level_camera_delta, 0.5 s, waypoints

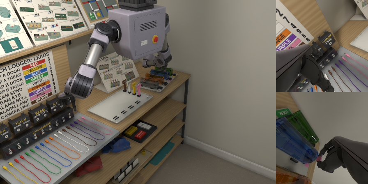R 221 948 2100, 49 85 -20, 63 -18 76, 3, tips 14 34 124, 22 59 125, 5 45 62, -12 43 56, -28 40 51. L -453 855 1376, 0 100 0, 68 0 -73, 96, tips 15 12 123, 26 -105 124, 5 -106 125, -16 -106 122, -40 -102 103. Base. Camera 1060, -1 49 87, 100 2 0

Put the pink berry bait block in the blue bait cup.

R501499502500500500497t502510497i499490497m500500500r500500500l500500500 L501501501 B505473500
